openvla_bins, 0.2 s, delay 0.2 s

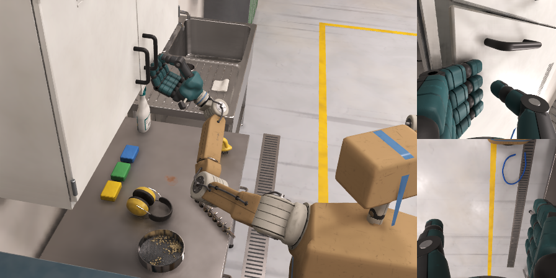R 751 156 1879, -4 79 62, -98 -15 12, 156, tips 0 -96 181, 43 93 184, 14 93 184, -14 93 184, -43 93 184. L -169 -270 1691, -74 -63 -23, 60 -47 -65, 13, tips 0 21 180, 43 -18 183, 14 -18 183, -14 -18 183, -43 -18 183. Camera 2363, 4 -78 -62

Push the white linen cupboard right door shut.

128 128 128 128 128 128 255 128 128 128 128 128 128 128 128 128 128 128 128 128 128 128 141 137 127 128 128 128 23 128 128 128 128 128 128 128 128 128 128 128 128 128 128 128
